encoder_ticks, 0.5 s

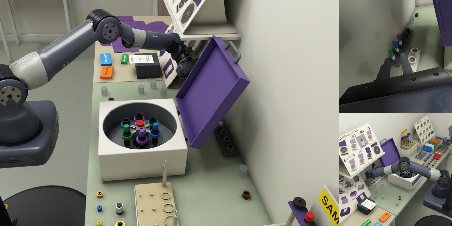R joints -28 75 33 -62 78 -75, 738 141 123, 44 -74 -50, -86 -52 0, 28. Torso joints 494. Base. Camera 400 -862 792, 16 78 -61, 99 -16 6
1731,2902,2429,1344,2939,1190,28,494,0,0,2048

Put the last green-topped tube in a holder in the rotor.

1754,2965,2324,1347,2939,1144,28,494,0,0,2048
